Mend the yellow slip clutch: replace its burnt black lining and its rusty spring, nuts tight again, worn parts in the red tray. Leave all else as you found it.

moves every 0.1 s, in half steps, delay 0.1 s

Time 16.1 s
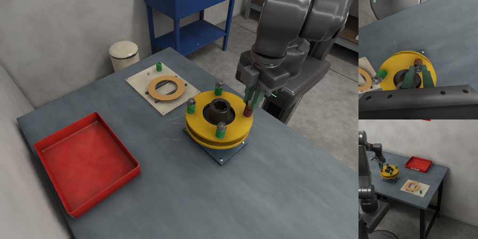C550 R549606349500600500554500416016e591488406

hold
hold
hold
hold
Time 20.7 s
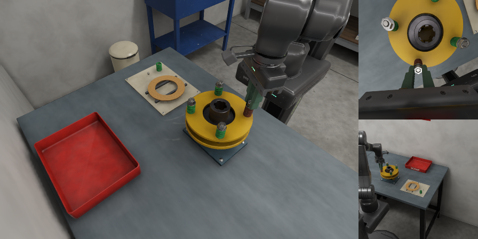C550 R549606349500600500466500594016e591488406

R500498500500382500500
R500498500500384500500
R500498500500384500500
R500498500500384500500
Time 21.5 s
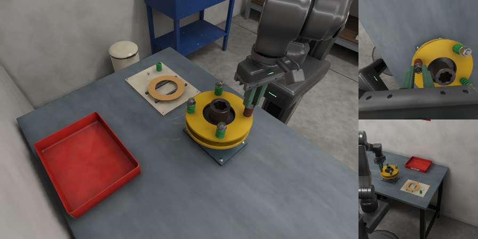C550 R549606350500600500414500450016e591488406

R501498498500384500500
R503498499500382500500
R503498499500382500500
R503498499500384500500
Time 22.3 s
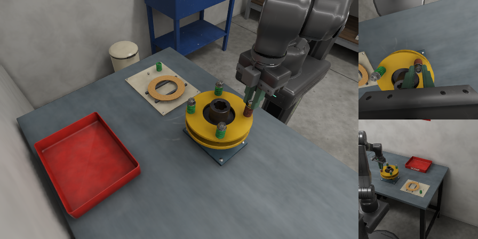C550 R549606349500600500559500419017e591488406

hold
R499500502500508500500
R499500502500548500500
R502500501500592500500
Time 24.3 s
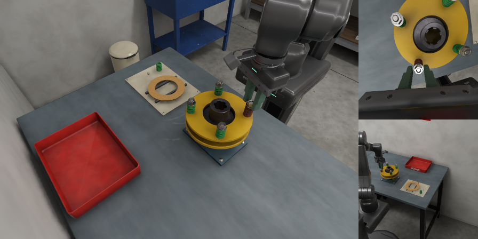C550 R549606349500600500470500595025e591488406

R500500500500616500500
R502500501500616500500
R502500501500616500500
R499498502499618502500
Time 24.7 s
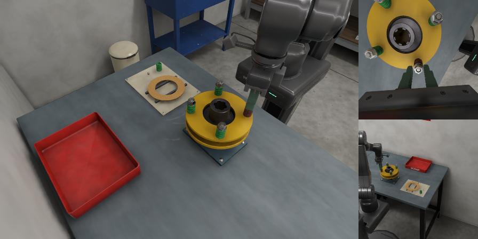C550 R549606349500600501562499578025e591488406

R499498502499618502500
R501500503500608500483
R501500503500568500500
hold
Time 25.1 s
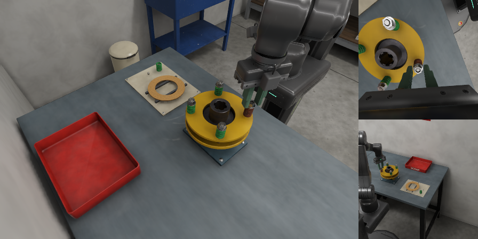C550 R549606349500600500599500517017e591488406

R502498501500504500500
hold
hold
R502498501500450500500
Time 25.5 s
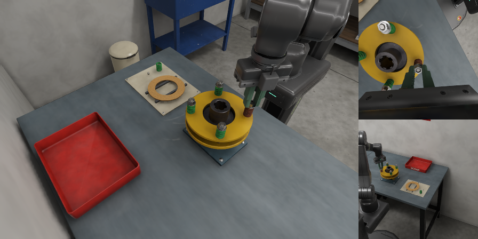C550 R549606349500600500599500515016e591488406

R502498501500402500500
R500498500500384500500
R500498500500384500500
R500498500500384500500
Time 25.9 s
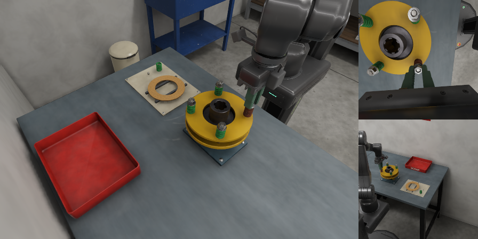C550 R549606349500600500559500581016e591488406

R500498500500384500500
R500498500500384500500
R500498500500382500500
R500498500501382498500
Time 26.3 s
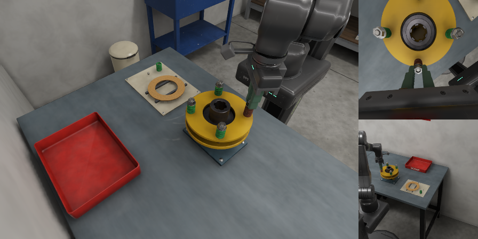C550 R549606349499600500487500599016e591488406

R500498500501384498500
R500498500500384500500
R500498500500382500500
R500498500500382500500
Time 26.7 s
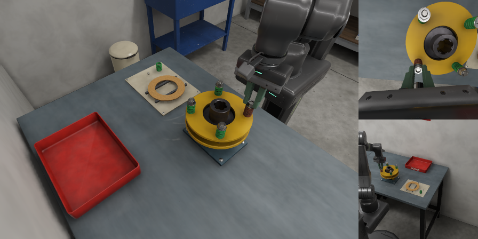C550 R549606350500600500416500554016e591488406

R500498500498384499500
R501498498500384500500
R501498498500382500500
R501498498498382499500
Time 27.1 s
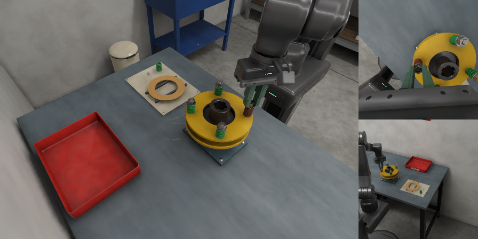C550 R549606350500600500405500470016e591488406

R501498498498384499500
R501498498500384500500
R503498499500384500500
R503498499500384500500
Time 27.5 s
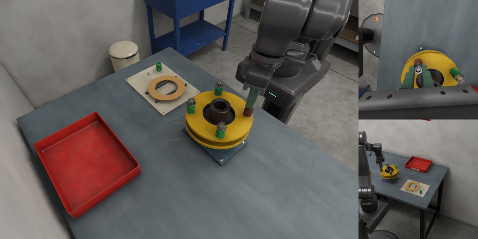C550 R549606349500600500472500404016e591488407

R502498501501382498500
R502498501501382498500
R502498501500392500510
R502498501498432499509
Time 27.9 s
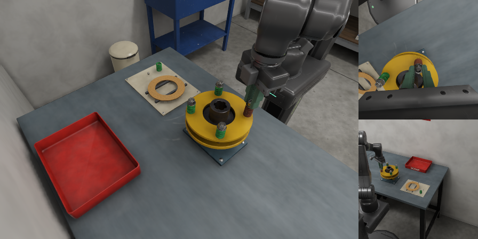C550 R549606349500600500554500416016e591488407

hold
R502500501500496500500
R499500502500508500500
R499500502500548500500
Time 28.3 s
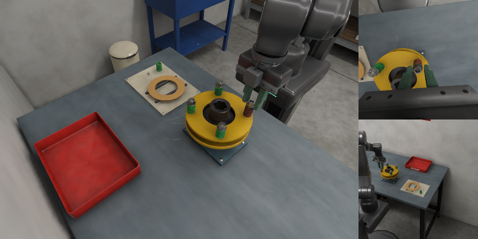C550 R549606349500600500561500421025e591488407

R499498502500592500500
R502498501500612500500
R502498501500616500500
R501500503500618500500
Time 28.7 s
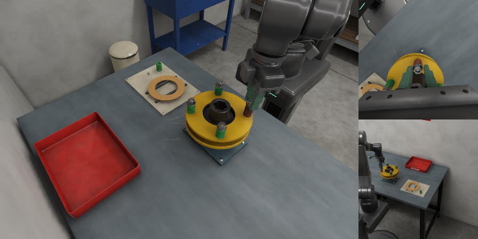C550 R549606349500600500490500401025e592488407

R499500502500618500500
R499500502500616500500
R499500502500616500500
R501498503500618500500
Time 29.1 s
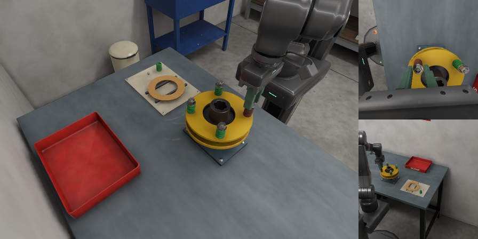C550 R549606349500600500424500435025e591488407

R502498501500618500500
R502500501500616500500
R499500502500616500500
R499500502500616500500
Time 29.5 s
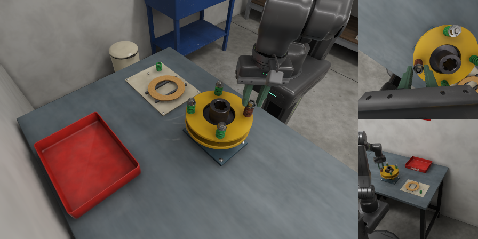C550 R549606349500600500401500517025e592488407

R499498502500618500500
R502498501500618500500
R502498501500616500500
R499500502500616500500
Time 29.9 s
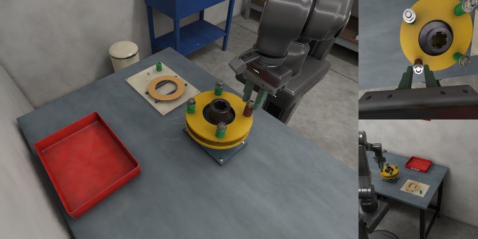C550 R549606349500600501450499587025e591488406

R499500502500616500500
R500500500499616502500
R502498501499618502500
R501498503500618500500
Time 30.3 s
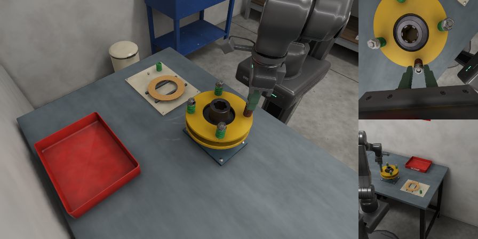C550 R549606349500600501544500590025e591488406

R501500503498616499500
R500500500500616500500
R499498502500610500483
R499498502500568500500
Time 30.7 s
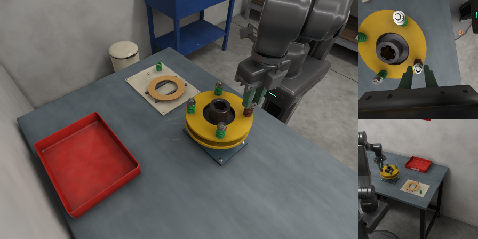C550 R549606349501600501594499535025e591488406

R501500503499524502500
hold
R502500501500492500500
R502500501500452500500
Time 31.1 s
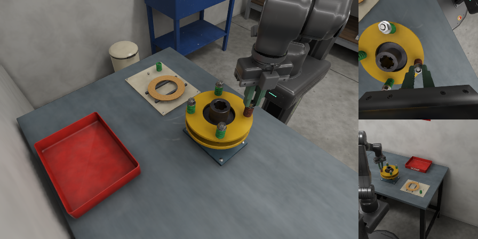C550 R549606349500600500599500516016e591488407

R502500501500410500500
R500500500500390500500
R500500500500388500500
R500500500500386500500
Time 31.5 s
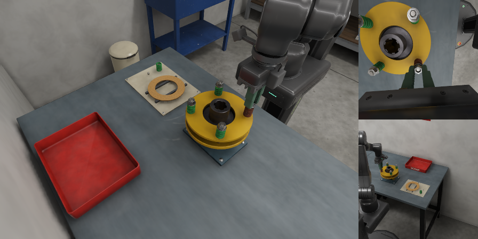C550 R549606349500600500561500579016e591488407

R500500500500386500500
R500500500501386498500
R500500500501386498500
R500500500500386500500
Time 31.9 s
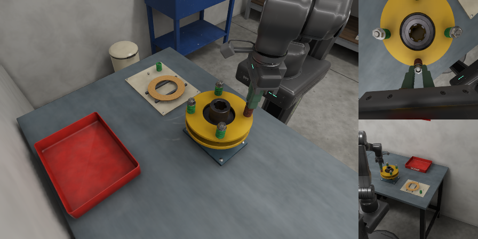C550 R549606349500600500491500600016e591488407

R500500500500386500500
R500500500500386500500
R500500500500386500500
R500500500500386500500
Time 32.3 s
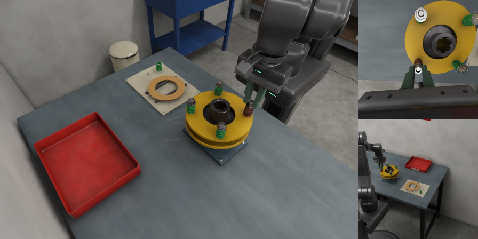C550 R549606350500600500413500550016e591488407

R500500500500386500500
R500500500500386500500
R500500500500386500500
R501500498500386500500
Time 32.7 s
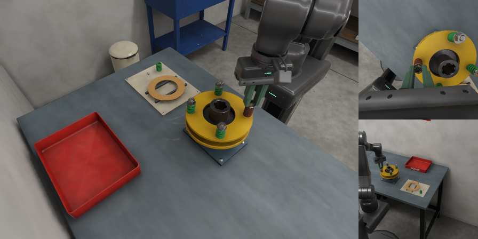C550 R549606350500600500403500478016e592488407

R501500498500386500500
R501500498500386500500
R503500499500386500500
R502500501500386500500
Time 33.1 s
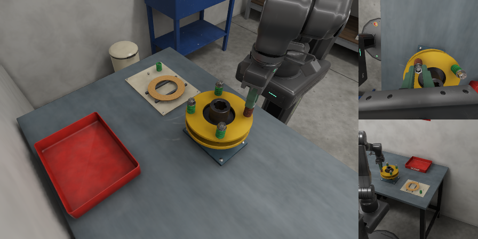C550 R549606349500600500452500412016e592488407

R502498501500394500500
R502496501500434500500
R502492501
R502494501499496497500
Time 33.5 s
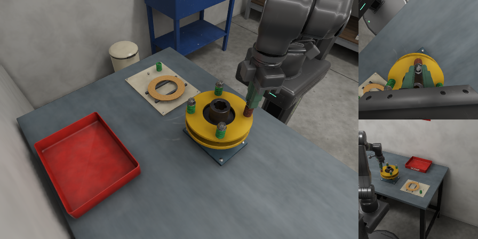C550 R549605349499600500512500401016e592488407

R500496500
R500498500500500500500
hold
hold
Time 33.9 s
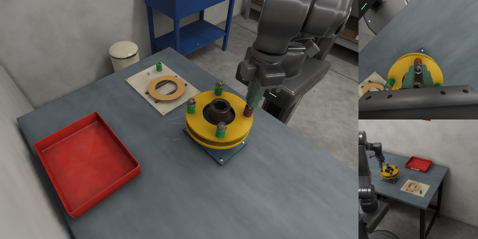C550 R549605349500600500512500401016e592488407

R502480501500510500500
R504464500500522500500
R521474497500540500500
R538496489500558500500
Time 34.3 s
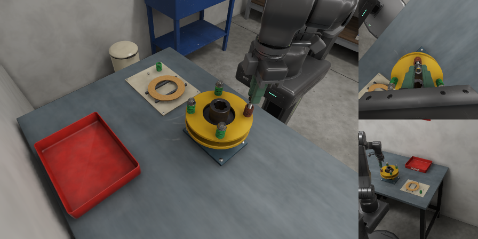C550 R550600349500600500501500400016e593487410

R552522484500578500500
R557542483500594500500
R557552483498600499500
R555556482498600499500
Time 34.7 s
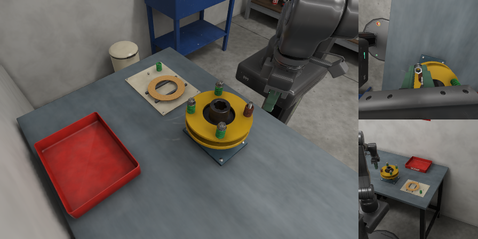C550 R562607345500600500436500423016e596488406

R552558484500600500500
R552558484500600500500
R549560485498600499500
R546562486498600499500
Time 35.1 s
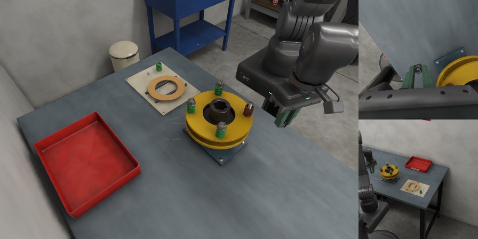C550 R572619341499600500402499478016e597490398

R544564487498600499500
R541566488500600500500
R533568491500598500500
R522566495498590499500
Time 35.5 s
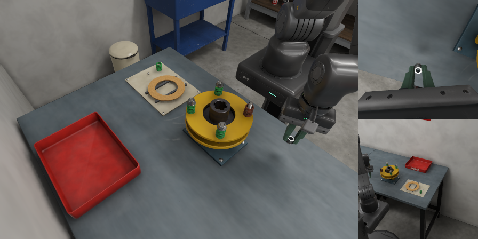C550 R582635338499600501418499557016e600497381

R512552499498556499500
R504536502498522499500
R499522502
R499512502500500500515
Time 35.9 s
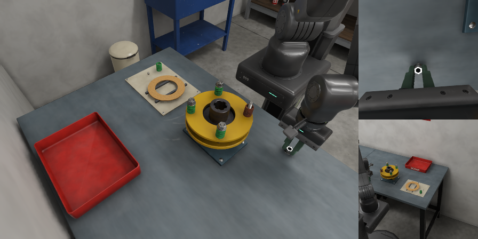C550 R583644338500600500436500577016e601502373

hold
hold
hold
hold
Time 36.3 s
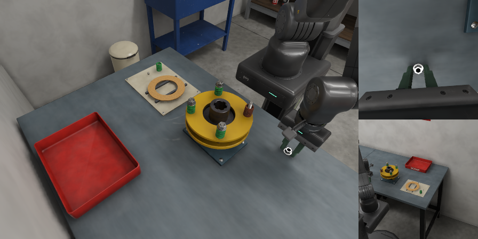C550 R584645337500600500435500576031e601502373

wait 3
R498478504500504500500
R496452503500512500500
R491420505500534500500
R481400507500556500500
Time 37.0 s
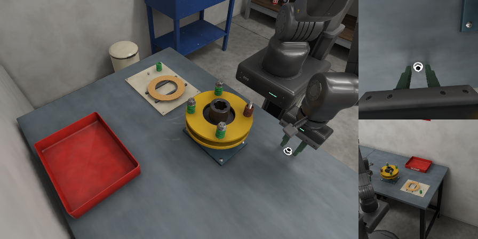C550 R583640337500600500438500579031e601500377

R464392510500568500500
R448396511500570500500
R429406515500572500500
R415418517500572500500
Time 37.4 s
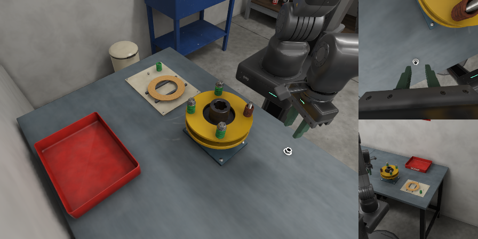C550 R574615339500600500487500599031e598489400

R402434520500572500500
R395448521500572500500
R390462523502572501500
R385472523502572501500
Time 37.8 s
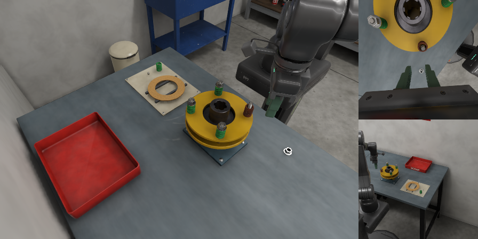C550 R553602344501600500541500591031e592488406

R382482524502572501500
R380492525501572503500
R382504524501572503500
R388514522499568502500
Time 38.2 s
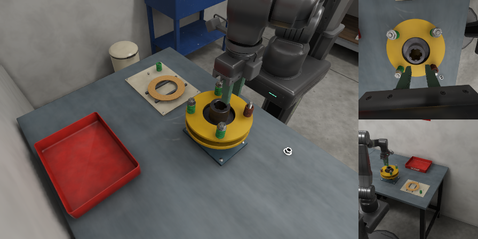C550 R531598348501600500578499562031e585490404

R410522517499554502500
R437530512500538500500
R468532507502520501500
R492530503501508503477
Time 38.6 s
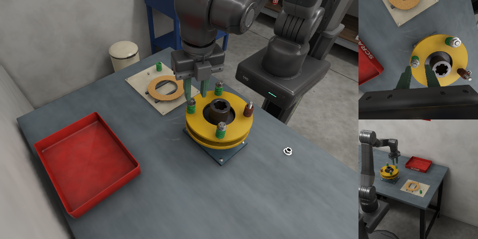C550 R511603352501600500597499525031e573494399

R504518502
hold
hold
hold
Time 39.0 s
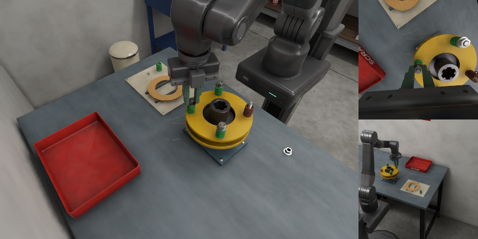C550 R510607353500600500598500522017e571495397

hold
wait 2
R499500502500450500500
R499500502500402500500
R499500502500382500500
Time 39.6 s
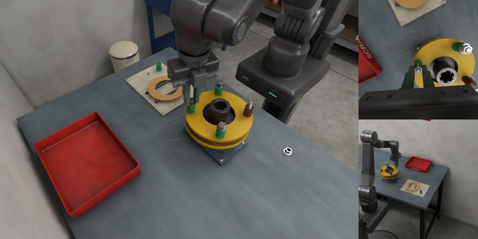C550 R510607353500600500584500554016e571495397

R499500502500382500500
R500500500500382500500
R500500500500382500500
R500500500500382500500
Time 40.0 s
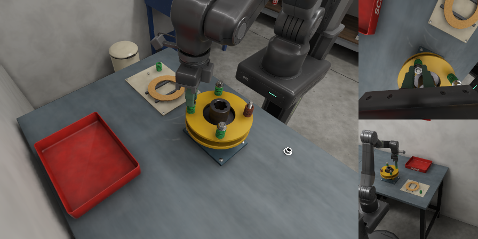C550 R510607353500600501524500597016e571495397

R499500502500382500500
R499500502500382500500
R499500502500382500500
R499500502500382500500
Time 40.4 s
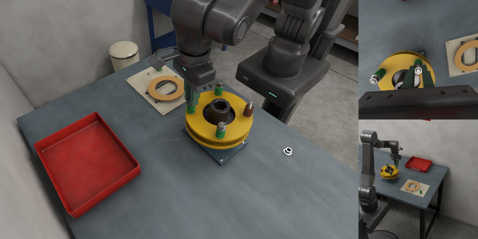C550 R510607353500600500440500580016e572495397

R499500502500384500500
R499500502500384500500
R499500502500382500500
R499500502500382500500
